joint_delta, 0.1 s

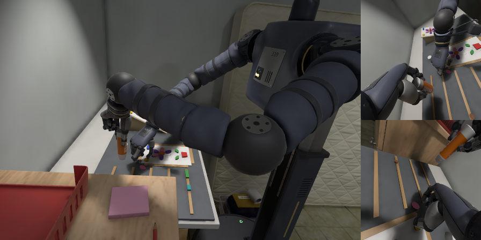R joints 43 35 -73 96 38 -47 22, 506 -62 39, 0 1 -100, 74 67 0, 14, tips 17 26 107, 17 68 108, 6 43 74, -10 41 66, -22 39 60. L joints 66 30 -71 84 85 -60 -28, 574 48 198, 0 0 -100, -29 96 0, 22, tips 15 -31 124, 24 -67 126, 7 -68 125, -10 -43 56, -22 -42 51. Torso joints 750. Base. Camera 509 637 531, -17 -90 -40, -98 15 9

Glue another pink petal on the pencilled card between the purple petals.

R483482512489455489546501t500499500i500499500m500500500r500500500l500500500 L500500500499500500500485t503474490i497514496m499512496r500500500l500500500 B500500500
